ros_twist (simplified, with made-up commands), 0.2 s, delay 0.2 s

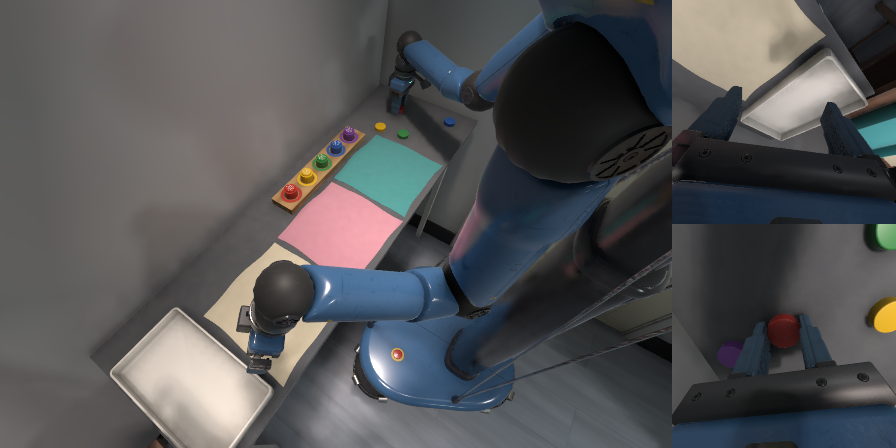R 506 -457 20, 0 0 -100, 0 100 0, 37. L 311 444 158, 27 19 -95, -56 83 0, 94. Base. Camera 107 490 748, 33 -46 -83, -82 -58 -1

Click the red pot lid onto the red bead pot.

right_twist: {linear: {x: 0.003, y: 0.015, z: 0.135}, angular: {x: 0.00, y: 0.00, z: 0.00}}
right_gripper: {position: 0.027}
left_twist: {linear: {x: 0.000, y: 0.000, z: 0.000}, angular: {x: 0.00, y: 0.00, z: 0.00}}
left_gripper: {position: 0.094}
cmd_vel: {linear: {x: 0.000, y: 0.000}, angular: {z: 0.00}}
